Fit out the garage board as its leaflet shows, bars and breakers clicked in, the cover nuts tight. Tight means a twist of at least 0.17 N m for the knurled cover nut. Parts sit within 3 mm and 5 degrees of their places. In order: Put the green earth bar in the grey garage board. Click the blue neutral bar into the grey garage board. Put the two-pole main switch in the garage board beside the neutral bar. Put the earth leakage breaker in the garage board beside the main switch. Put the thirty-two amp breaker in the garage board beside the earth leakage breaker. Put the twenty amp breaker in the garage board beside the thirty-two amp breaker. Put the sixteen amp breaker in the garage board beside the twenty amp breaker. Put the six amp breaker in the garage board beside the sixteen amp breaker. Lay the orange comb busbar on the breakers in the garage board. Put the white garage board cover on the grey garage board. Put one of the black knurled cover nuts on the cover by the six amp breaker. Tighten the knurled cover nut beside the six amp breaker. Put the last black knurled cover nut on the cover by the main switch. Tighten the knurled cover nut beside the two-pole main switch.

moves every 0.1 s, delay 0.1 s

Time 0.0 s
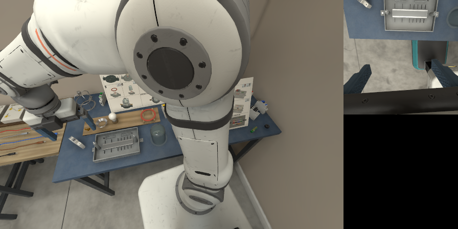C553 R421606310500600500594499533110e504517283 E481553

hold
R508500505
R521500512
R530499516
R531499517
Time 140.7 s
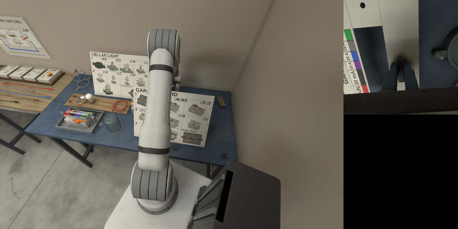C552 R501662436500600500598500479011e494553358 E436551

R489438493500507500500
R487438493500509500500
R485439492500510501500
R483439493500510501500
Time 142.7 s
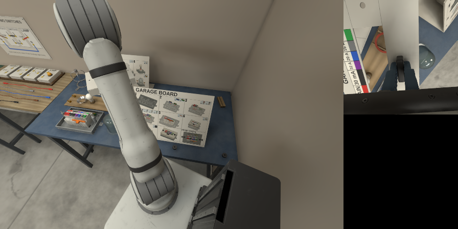C552 R414623401501600500537499407011e458531327 E436551

R446521477500515501500
R447522477500514501500
R447524478500514501500
R448524478500514501500
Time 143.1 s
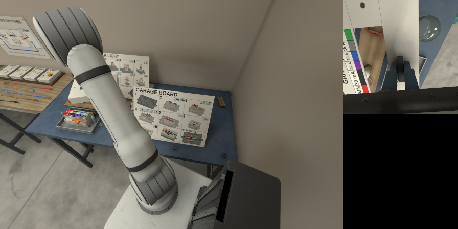C552 R394631392500600500518500402011e449535327 E436551

R447524478501513501500
R447523477501513501500
R448523477500513500500
R450522479500513500500
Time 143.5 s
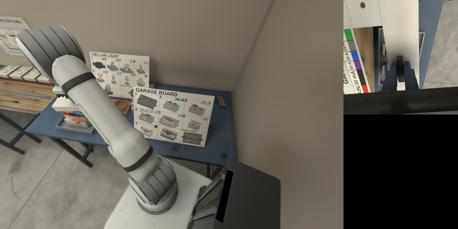C552 R370642382500600500498500400011e435543327 E436551

R459522483500511501500
R470521487500508501500
R484517493
R493513498
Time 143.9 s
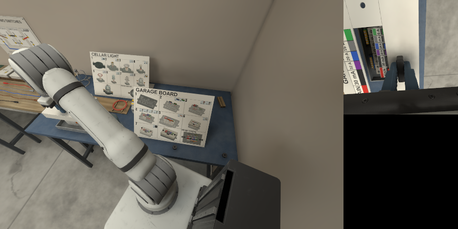C552 R354652375500600500483500401011e423553327 E436551

R499506500
R501501500501501500500
hold
hold
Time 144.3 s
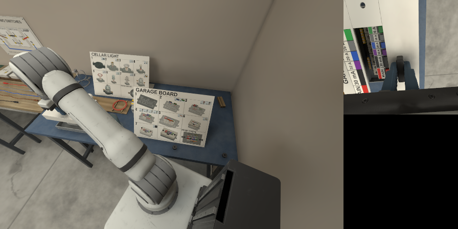C552 R353655375500600500482500402011e421555327 E436551

hold
R501504500
R501511500
R500518501
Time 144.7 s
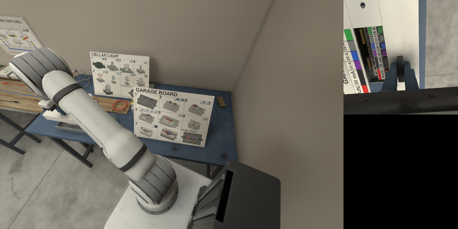C552 R353656375500600500482500402011e421555327 E436551

R500522501
R500521500500500499500
R500518500
R500513500
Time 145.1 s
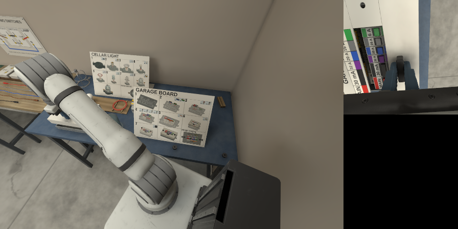C552 R353666376501600500482500402011e418561329 E436551

R501511500
R501508500
R500508500
R500507500
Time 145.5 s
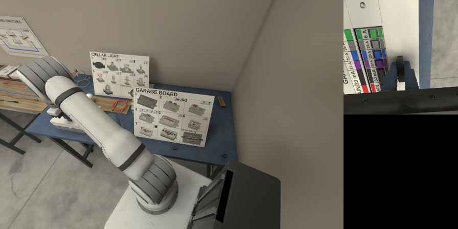C552 R353670376500600500482500402011e417563330 E436551

R501506500
R501503500
hold
hold
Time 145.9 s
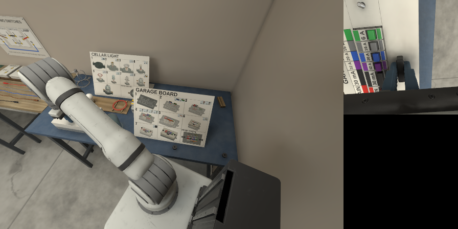C552 R353673376500600500482500402011e416564331 E436551

hold
R500500500500500500510
R500500500500500500508
hold
hold
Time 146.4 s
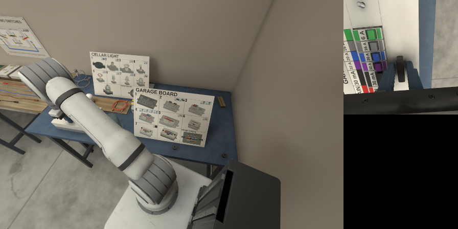C552 R353673376500600500482500402021e416564331 E436551

hold
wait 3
R500493500
R503485499
R515477498500497500500
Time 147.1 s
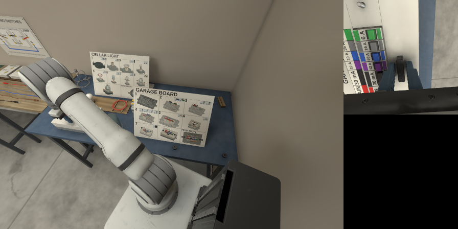C552 R353672376500600500482500402019e417563330 E436551

R530473496500493500500
R546474494500490500500
R557479492500488500523
R562484491499487500500
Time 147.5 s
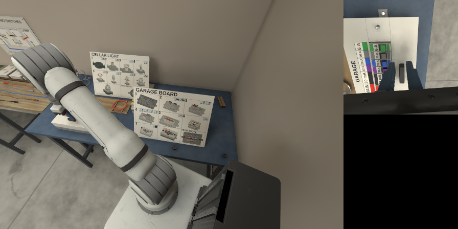C552 R365662374500600500491500400019e426551327 E436551

R564487491499487499500
R564490492500487499500
R564492493500487500500
R565493493500487500500
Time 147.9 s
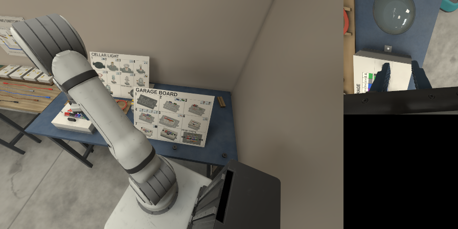C552 R396655370500600500514500401042e447533321 E436551

R565494493500487499500
R565495492500487499500
R565495492500486499500
R565495493500486499500
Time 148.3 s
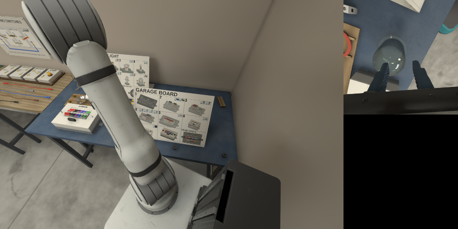C552 R424653366499600500533500406042e463524316 E436551

R565495493500486499500
R564496493500485499500
R565496493500485499500
R565496493500485499500
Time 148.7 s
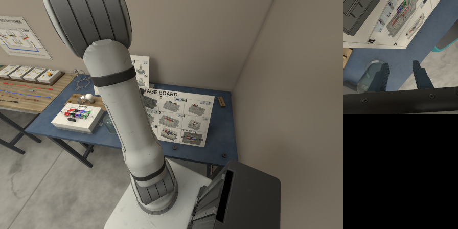C552 R449651363499600500550500414042e473521310 E436551

R565496493500485499500
R565497493500484499500
R565499493500484499500
R565501493500485499500
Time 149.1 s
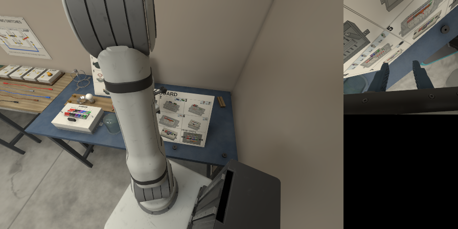C552 R480650359499600500571501430042e486518303 E436551

R565504492500485499500
R565507489500485499500
R564511486500485498500
R562516481500486498500
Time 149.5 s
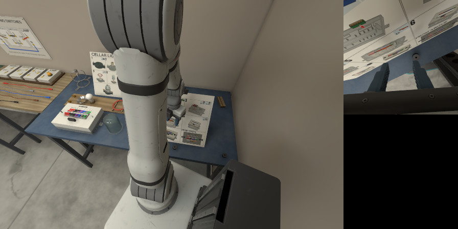C552 R505651356499600500584501445042e492518303 E436551

R560519478500487499500
R558521476500487499500
R557523474500488499500
R557522473499488499500
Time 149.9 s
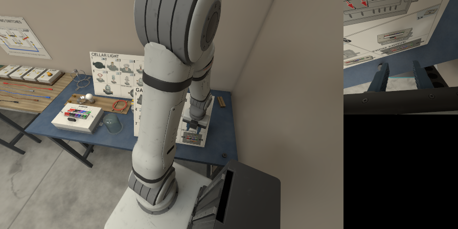C552 R530659346499600500593501464042e505520307 E436551

R558520474499488498500
R559518475500488498500
R558516477500488499500
R551516481500490499500
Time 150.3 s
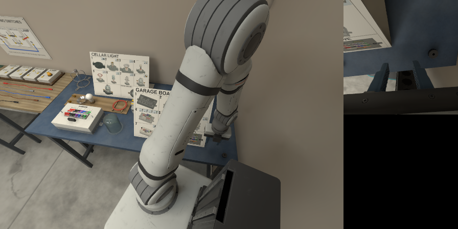C552 R555668335499600500598501481042e523526309 E436551

R540516485499492499500
R524516492499495499500
R511514497
R504508500
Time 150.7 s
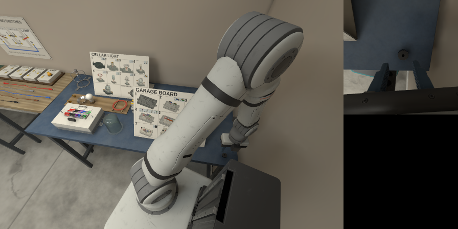C552 R572675328499600500600501494042e537534309 E436551

hold
hold
hold
hold
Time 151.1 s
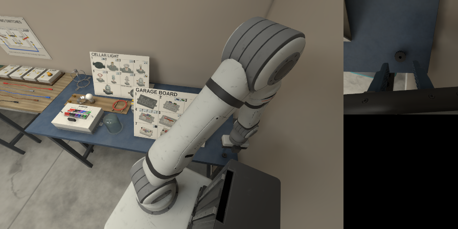C552 R572677328500600500600500494042e538534309 E436551

R500506500
R499514500
R499522501
R499527501
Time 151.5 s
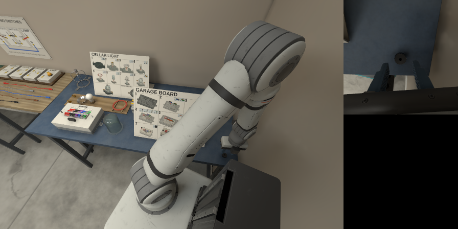C552 R572682328500600500600500494042e542538311 E436551

R500525500
R500518500500500500471
R500509500
hold
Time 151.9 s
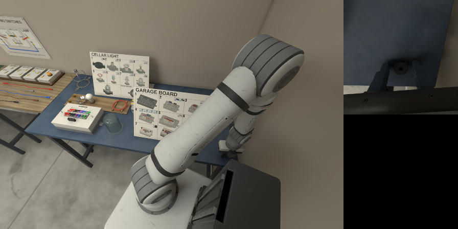C552 R572690328500600500600500494040e547544315 E436551

hold
hold
hold
hold
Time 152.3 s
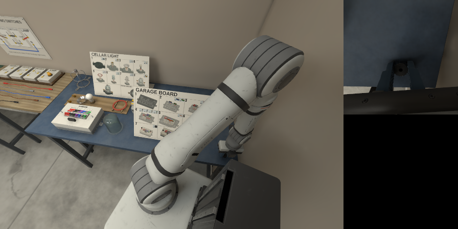C552 R572690328500600500600500494024e547544315 E436551

hold
R499493500500499500500
R497484501500498500500
R489473505500492500500
R479465509500484500500
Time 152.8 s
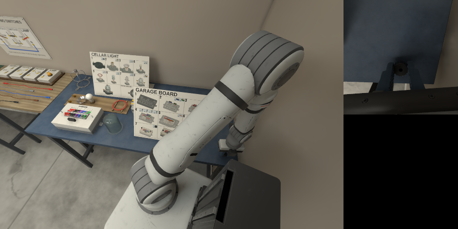C552 R570684329500600500600500499024e542538313 E436551

R469461514500477500500
R462461517500473500500
R457464520500471501500
R455468521500470501500
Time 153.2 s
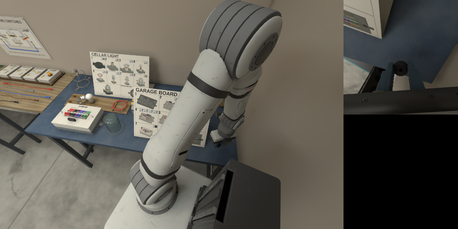C552 R554667336501600500593500537024e522526310 E436551

R453473523500469501500
R451476524500469501500
R449480524500470501500
R448483523501470501500
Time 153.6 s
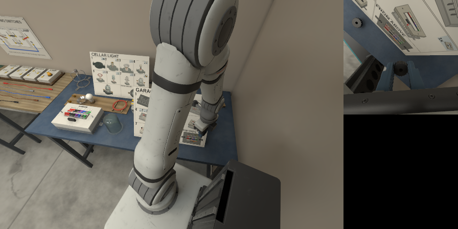C552 R533656346501600499566500575024e504520306 E436551

R447485522501470501500
R445487520500470501500
R444490518500470501500
R443492517500470501500
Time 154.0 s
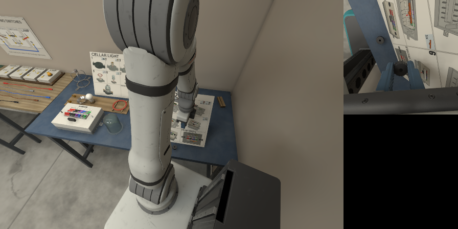C552 R510651354501600500527500596024e493518302 E436551

R442494515500470501500
R442495514500469501500
R442497513500469501500
R441499512500470501500
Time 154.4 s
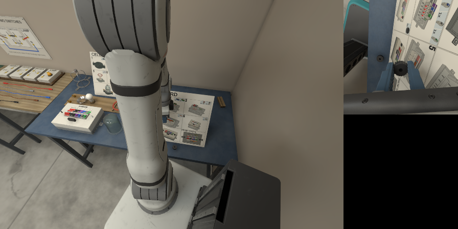C552 R485648360501600500481501598024e486517303 E436551

R441500512500470501500
R441501512500470501500
R441503512500470501500
R441504512500469501500
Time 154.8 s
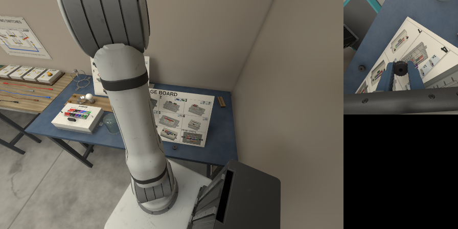C552 R460649365501600500439501580024e477519308 E436551

R441505513500469501500
R441506513500470501500
R442506513500470501500
R442506513500469501500
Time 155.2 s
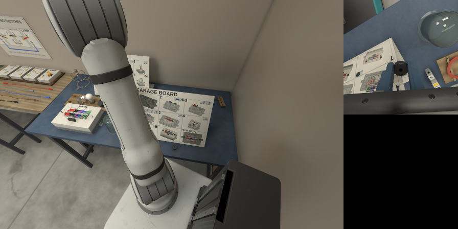C552 R438650369501600500413501549024e469522314 E436551

R442506513500469501500
R442507513500469501500
R442507514500469501500
R442507514500470501500
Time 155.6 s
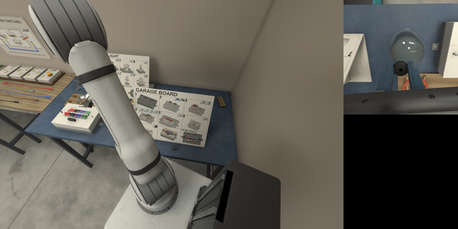C552 R410653376501600500400501498024e452531323 E436551

R443506513500470501500
R445507512500470501500
R453510510500474501500
R463513508501480501500
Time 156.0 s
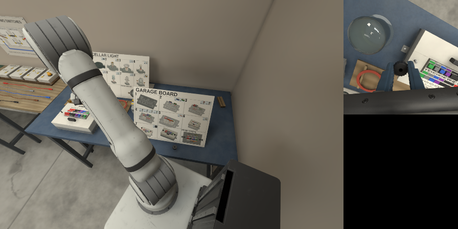C552 R387656381500600500410500456024e438542329 E436551

R478514505501489501500
R491513503500496501500
R499507501
R501503500500500500500
